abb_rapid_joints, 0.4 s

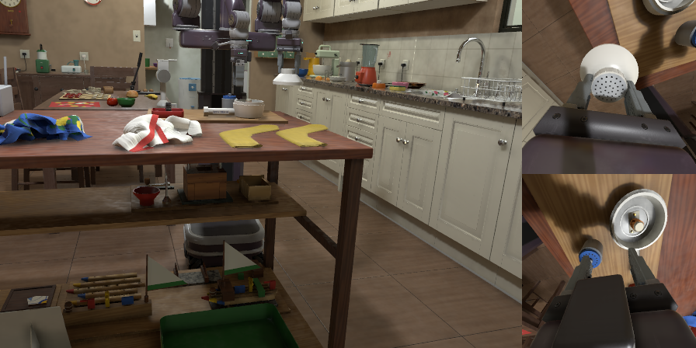R joints -22 48 25 73 0 33 -68, 490 -17 993, 1 1 -100, 100 -1 1, 68. L joints 0 42 4 112 0 22 149, 443 192 1042, 0 0 -100, -51 -86 0, 57. Torso joints 879. Base. Camera 2162 -284 1091, -94 21 -26, 21 98 4
T_ROB_R: MoveAbsJ [-21.8,47.6,25.3,73.3,0.4,33.2,-67.9], vmax, fine, tool0;
T_ROB_R: g_MoveTo 68.0;
T_ROB_L: MoveAbsJ [0.4,42.2,4.2,111.5,0.3,21.7,148.7], vmax, fine, tool0;
T_ROB_L: g_MoveTo 57.3;
Set_torso [879.1];
Set_base [0.0,0.0,0.0];

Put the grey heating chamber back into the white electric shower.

T_ROB_R: MoveAbsJ [-21.4,40.9,31.9,83.5,0.5,24.0,-68.8], vmax, fine, tool0;
T_ROB_L: MoveAbsJ [0.4,42.3,4.2,111.4,0.2,21.8,148.8], vmax, fine, tool0;
T_ROB_L: g_MoveTo 47.2;
Set_base [0.0,0.2,0.0];
